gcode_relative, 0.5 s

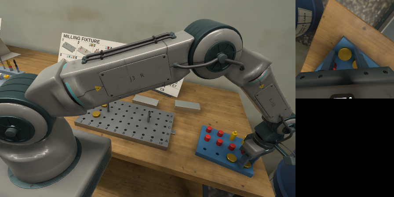R 319 -599 37, 1 0 -100, -58 82 -1, 47. Base. Camera -131 -283 552, 80 15 -58, 25 -96 9

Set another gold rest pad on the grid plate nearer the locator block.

G91 G1 X0.5 Y2.7 Z17.0 A0.0 B0.0 C0.0 S23.8
